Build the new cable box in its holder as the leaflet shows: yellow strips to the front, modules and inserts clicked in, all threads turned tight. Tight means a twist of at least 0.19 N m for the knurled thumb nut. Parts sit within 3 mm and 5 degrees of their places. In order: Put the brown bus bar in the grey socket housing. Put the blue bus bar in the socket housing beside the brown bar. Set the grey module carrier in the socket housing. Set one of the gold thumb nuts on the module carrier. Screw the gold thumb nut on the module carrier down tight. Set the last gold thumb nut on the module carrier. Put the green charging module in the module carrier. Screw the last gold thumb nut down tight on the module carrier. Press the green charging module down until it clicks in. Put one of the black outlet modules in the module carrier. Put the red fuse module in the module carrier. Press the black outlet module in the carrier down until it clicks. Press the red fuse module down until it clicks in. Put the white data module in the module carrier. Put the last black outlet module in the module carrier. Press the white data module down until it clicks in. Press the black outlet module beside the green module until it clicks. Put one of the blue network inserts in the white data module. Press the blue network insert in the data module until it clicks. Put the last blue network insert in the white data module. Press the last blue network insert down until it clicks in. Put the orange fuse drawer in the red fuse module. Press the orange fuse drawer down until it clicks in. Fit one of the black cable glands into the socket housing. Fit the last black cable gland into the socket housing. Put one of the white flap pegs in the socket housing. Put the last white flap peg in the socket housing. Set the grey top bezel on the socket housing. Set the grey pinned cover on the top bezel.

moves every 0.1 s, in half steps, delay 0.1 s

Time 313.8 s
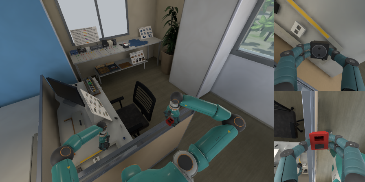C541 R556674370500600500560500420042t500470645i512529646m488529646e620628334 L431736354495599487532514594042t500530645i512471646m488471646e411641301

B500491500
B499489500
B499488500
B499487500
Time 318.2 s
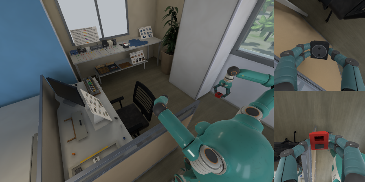C541 R681674438501600500560500420042t500470645i512529646m488529646e745628403 L556736422495599487531514594042t500530645i512471646m488471646e536641369

B498461501
B498461501
B497460500
B497460500
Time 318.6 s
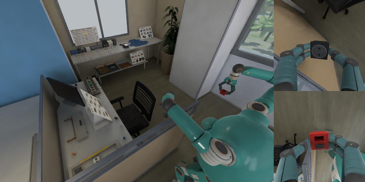C541 R696674447500600500560500420042t500470645i512529646m488529646e761628412 L572736431495599487531514594042t500530645i512471646m488471646e552641378

B497461500
B498461500
B498462500
B498462500
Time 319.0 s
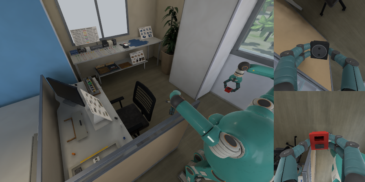C541 R712674455500600500560500420042t500470645i512529646m488529646e776628420 L587736439495599487531514594042t500530645i512471646m488471646e567641386

B497463500
B497463500
B498464500
B498465500
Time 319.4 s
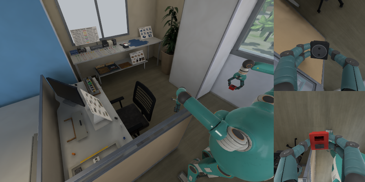C541 R727674463500600500560500420042t500470645i512529646m488529646e791628428 L602736447495599487531514594042t500530645i512471646m488471646e582641394

B498466500
B498467500
B498467500
B498468500
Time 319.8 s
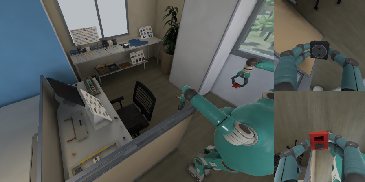C541 R740674471500600500560500420042t500470645i512529646m488529646e804628435 L615736454495599487531514594042t500530645i512471646m488471646e595641401

B498468500
B498469501
B498470501
B498471500
